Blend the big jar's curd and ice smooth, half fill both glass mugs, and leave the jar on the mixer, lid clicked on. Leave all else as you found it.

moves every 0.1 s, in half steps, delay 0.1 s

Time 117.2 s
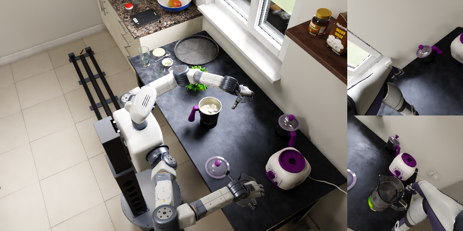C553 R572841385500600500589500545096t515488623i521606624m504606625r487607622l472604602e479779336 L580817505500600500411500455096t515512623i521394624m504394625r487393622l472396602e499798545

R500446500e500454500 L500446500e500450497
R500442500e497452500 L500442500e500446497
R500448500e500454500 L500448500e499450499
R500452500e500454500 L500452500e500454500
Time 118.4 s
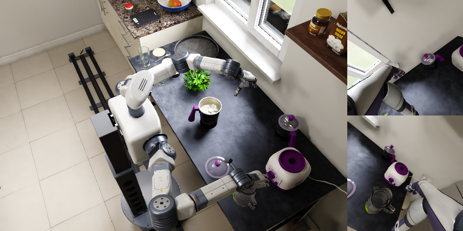C553 R572813385500600500589500545096t515488623i521606624m504606625r487607622l472604602e479753336 L580789505500600500411500455096t515512623i521394624m504394625r487393622l472396602e499771545

R500458500e500456500 L500456500e500458500
R500458500e500456500 L500458500e500458500
R500458500e500456500 L500458500e500458500
R500458500e500456500 L500458500e499456501
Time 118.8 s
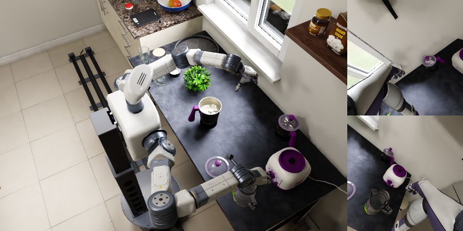C553 R572806385500600500589500545096t515488623i521606624m504606625r487607622l472604602e479747336 L580782505500600500411500455096t515512623i521394624m504394625r487393622l472396602e499765545

R500458500e500458500 L500456500e500458500
R500458500e500458500 L500458500e500458500
R500460500e500458500 L500460500e500460500
R500468500e501458499 L500468500e500464503
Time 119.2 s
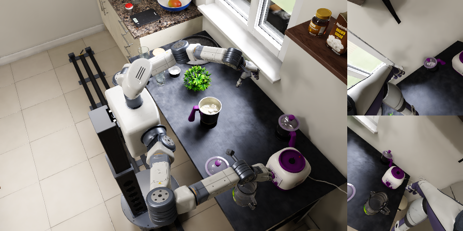C553 R572796385500600500589500545096t515488623i521606624m504606625r487607622l472604602e479736336 L580772505500600500411500455096t515512623i521394624m504394625r487393622l472396602e499754545

R500478500e501466499 L500478500e500472506
hold
hold
hold
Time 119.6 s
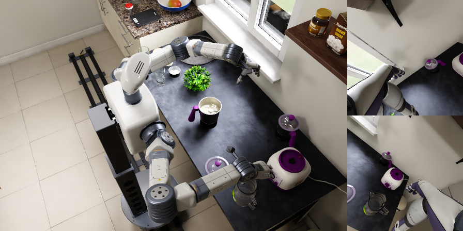C553 R572793385500600500589500546096t515488623i521606624m504606625r487607622l472604602e479732336 L580769505500600500411500455096t515512623i521394624m504394625r487393622l472396602e499751545

hold
hold
L499500499t500499500i500501500m500501500r500501500l500501500
L493512490500506500500t500489501i500512501m500512500r500512500l500509505
L487530479500514500500t500488501i500514501l500508504
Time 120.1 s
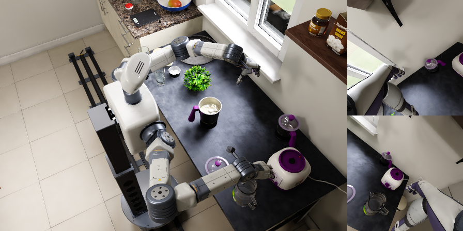C553 R572793385500600500589500545096t515488623i521606624m504606625r487607622l472604602e479732336 L580769505500600500411500455096t515512623i521395624m504394625r487393622l472396602e499751545

L480552466500526500500t500486501i500513500m500512500r500512500
L474566455500534500500t500497500i500501500m500501500r500507500l501506502
L468576447500538500500t500486501i500506501m500504500r500507500l500505502
L467578445500538500500t500495500i500504500m500505500r500504500
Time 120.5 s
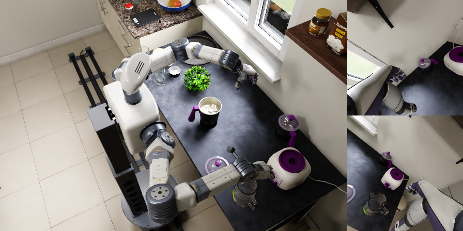C553 R572793385500600500589500545096t515488623i521606624m504606625r487607622l472604602e479732336 L577778499500600500405500468074t515497625i521410625m504407625r488408622l473408608e499757549

L467580442500540500500i500504500m500505500r500503500
L468580444499540501500t500501500i500499500m500501500e495550514
L468578444499540501500t501481498i500509500m500505500
L465580444499540501500t500501500i500499500m500501500
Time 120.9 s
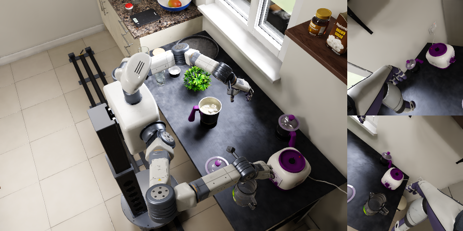C553 R572793385500600500589500545096t515488623i521606624m504606625r487607622l472604602e479732336 L569795487500600500400500497064t515491625i521413626m504411625r488413622l472411609e498770552

L465578444500540500500t500491499i500506500m500505500
L467580445500540500500t499511500i500496500m500499500
L468580444500540500500
L467582442500542500500
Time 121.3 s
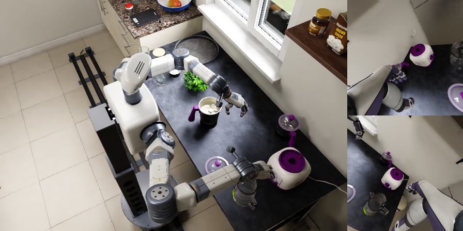C553 R572793385500600500589500545096t515488623i521606624m504606625r487607622l472604602e479732336 L563810477500600500403500524057t515487625i521416626m504414625r488413622l472411609e497780552

L468578444500540500500e496540493
L467580442500540500500
L468578444499540501500
L465580444499540501500
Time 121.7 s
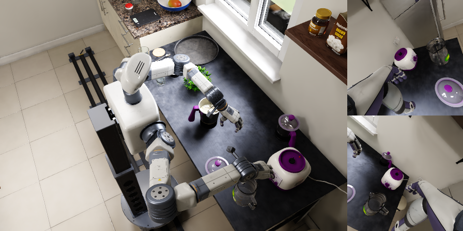C553 R572793385500600500589500545096t515488623i521606624m504606625r487607622l472604602e479732336 L557826465500600501413500549064t515493624i521414626m504413625r488413622l472411609e496789550

L467580445499540501500
L467582445499540499500
L470580448499536499500
L471580452500534500500
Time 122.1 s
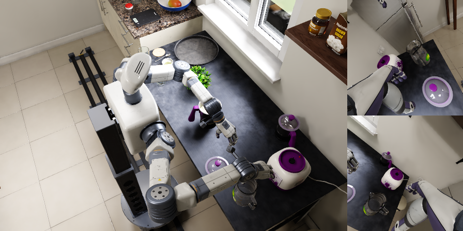C553 R572793385500600500589500545096t515488623i521606624m504606625r487607622l472604602e479732336 L551839456500600500427500568064t515493624i521414626m504413625r488413622l472411609e496795546

L477582461500526500500e497534472
L483582469500520500500
L488582480500514500500
L491578483500512500500e484550476
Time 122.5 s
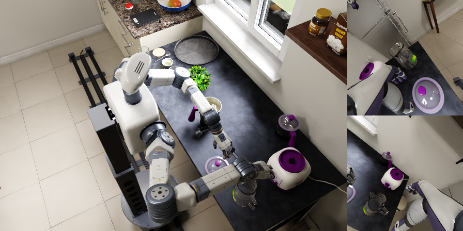C553 R572793385500600500589500545096t515488623i521606624m504606625r487607622l472604602e479732336 L546857447500600500442500582064t515493624i521414626m504413625r488413622l472411609e495804540

L494564489500508500500e479554479
L494546492499506499500
L497526494
hold
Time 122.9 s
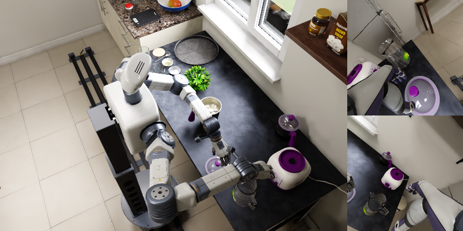C553 R572793385500600500589500545096t515488623i521606624m504606625r487607622l472604602e479732336 L545868445500600500447500585064t515493624i521414626m504413625r488413622l472411609e491812537

hold
hold
L500506500
L500516500
L500530500
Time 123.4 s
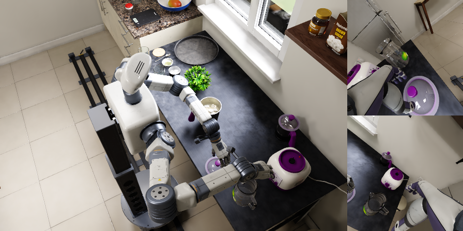C553 R572793385500600500589500545096t515488623i521606624m504606625r487607622l472604602e479732336 L545870445500600500447500585064t515493624i521414626m504413625r488413622l472411609e491813536

L500536500
L500542500
L501540499e487526485
L501534499e484530485
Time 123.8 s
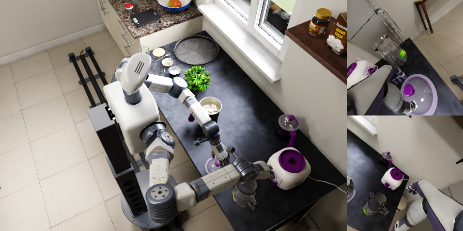C553 R572793385500600500589500545096t515488623i521606624m504606625r487607622l472604602e479732336 L545876445500600500447500585064t515493624i521414626m504413625r488413622l472411609e490815535

L499526499e483528486
L500514500e490516493
L500506500501500501500
hold
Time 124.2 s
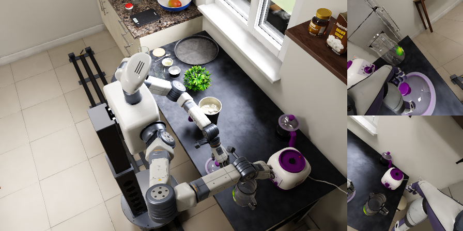C553 R572793385500600500589500545096t515488623i521606624m504606625r487607622l472604602e479732336 L545881445500600500447500585064t515493624i521414626m504413625r488413622l472411609e487820533

R500500500 Lt500495500i500503500m500505500r500505500l500503500
hold
Lt500495500i500503500m500505500r500505500l500503500
Lt500496500i500504500m500505500r500505500l500504500
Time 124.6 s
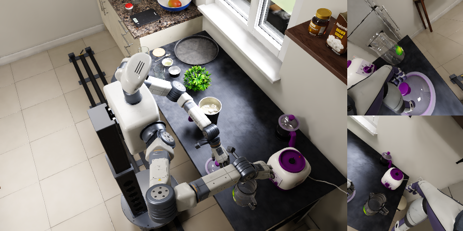C553 R572793385500600500589500545096t515488623i521606624m504606625r487607622l472604602e479732336 L545881445499600500447499585058t515490624i521416626m504417625r488417622l473414609e487820532

Lt500496500m500505500r500505500l500504500
Lt500496500i500504500m500505500r500505500l500504500
Lt500496500i500505500m500505500r500505500l500504500
Lt500496500i500506500m500505500r500505500l500504500
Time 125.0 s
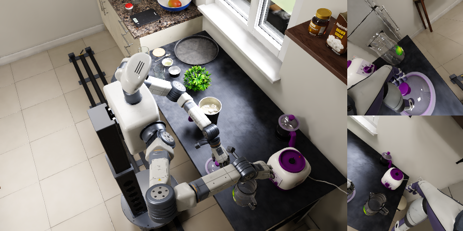C553 R572793385500600500589500545096t515488623i521606624m504606625r487607622l472604602e479732336 L545881445500600500447499585047t515484624i521421626m504423625r488423622l473419609e487820532

Lt500496500i500506500m500505500r500505500l500504500
Lt500496500i500507500m500506500r500505500l500504500
Lt500496500i500507500m500506500r500505500l500504500
Lt500496500i500507500m500506500r500505500l500504500
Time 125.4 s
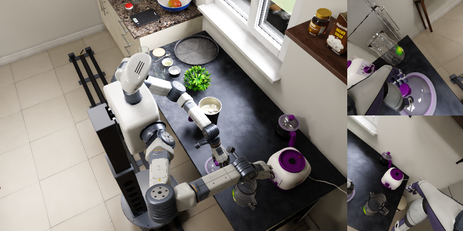C553 R572793385500600500589500545096t515488623i521606624m504606625r487607622l472604602e479732336 L545881445500600500447500585036t515480624i521429626m504428626r488430622l472424609e487820532

Lt500495500i500507500m500506500r500505500l500504500
Lt500495500i500507500m500507500r500505500l500504500
Lt500494499i500507499m500507499r500505500l500505500
Lt500498500i500507500m500508499r500505500l500505500
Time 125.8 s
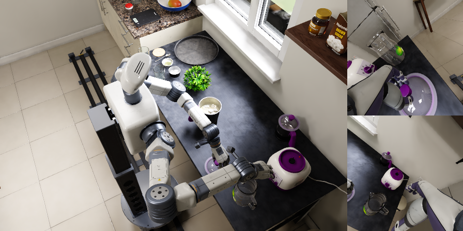C553 R572793385500600500589500545096t515488623i521606624m504606625r487607622l472604602e479732336 L545881445500600500447500585029t515479625i521437626m504432627r488435622l472429609e488820532

Li500507500m500508499r500505500l500505500
Li500507500m500507499r500505500l500506500
Lt500497499i500508499m500507499r500505500l500506500
Lm500507499r500505500l500506500
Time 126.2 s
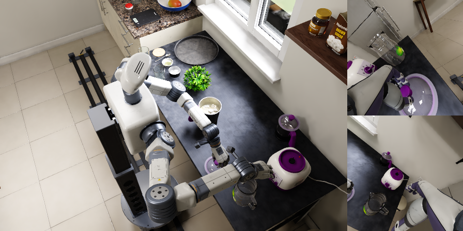C553 R572793385500600500589500545096t515488623i521606624m504606625r487607622l472604602e479732336 L545881445500600500447500585025t515481625i521443627m504440626r488442622l472437610e487820533

Lm500506499r500505500l500506500
Lm500506500r500505500l500506500
Ll501506500
Li500502499m500504499r500503500l501505500
